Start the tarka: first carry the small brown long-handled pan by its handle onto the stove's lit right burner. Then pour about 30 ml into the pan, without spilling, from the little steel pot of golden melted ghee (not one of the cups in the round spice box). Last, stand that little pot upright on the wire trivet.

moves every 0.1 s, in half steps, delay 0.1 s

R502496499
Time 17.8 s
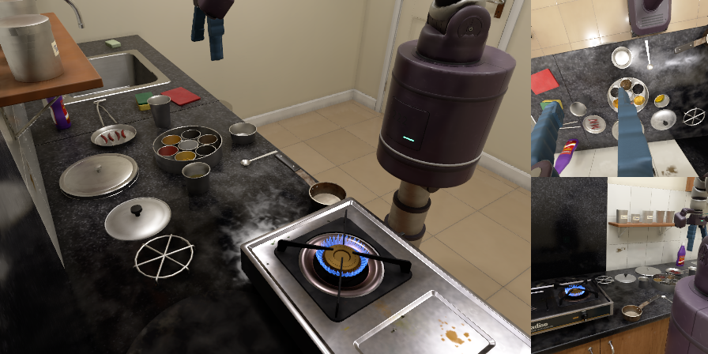C536 R470587519500600500552500414116e523482511

R508502494500504500500
R516508485500508502495
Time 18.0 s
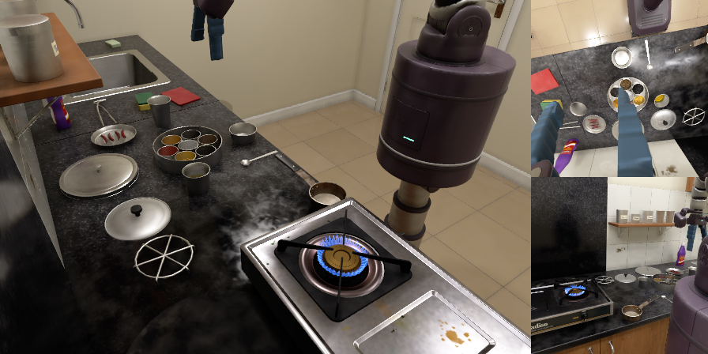C536 R470587519500600500551500414116e523482511

R526518471501516504500
R536526455500526508495
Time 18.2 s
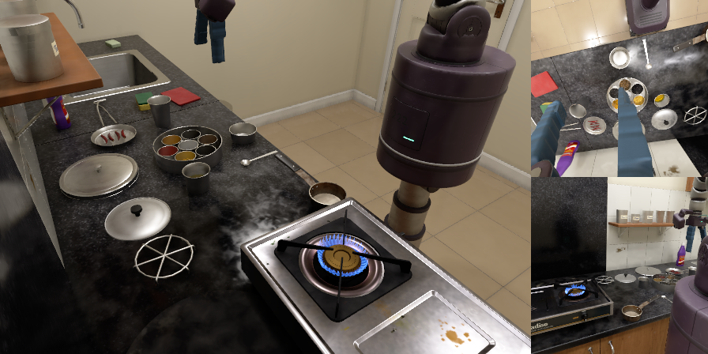C536 R472589517499600500548500412111e524482511

R544534445500532508500
R547536444500534508496
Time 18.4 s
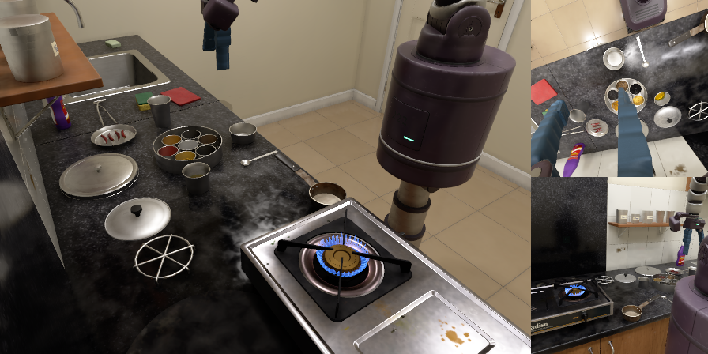C536 R476593512496600501538502407107e527480508

R545538441500536508500
R545536443501536511496
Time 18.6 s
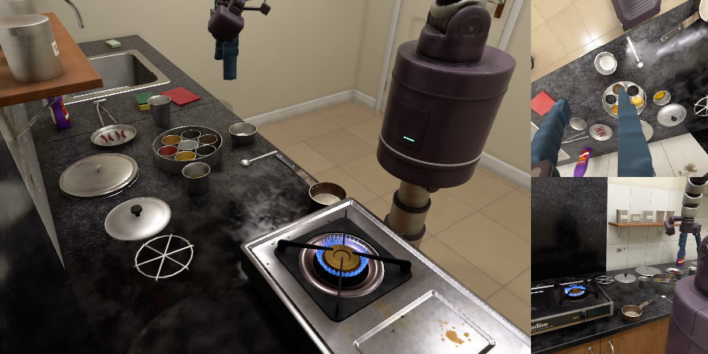C536 R481598505493600502525504403103e530480503

R547538444502534509500
R549538442502534507496
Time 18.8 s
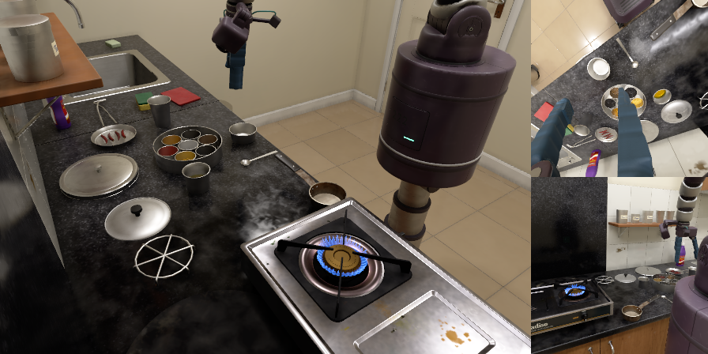C536 R486602499490599505511506401099e533480497

R549538442502534507500
R546536446502534509496
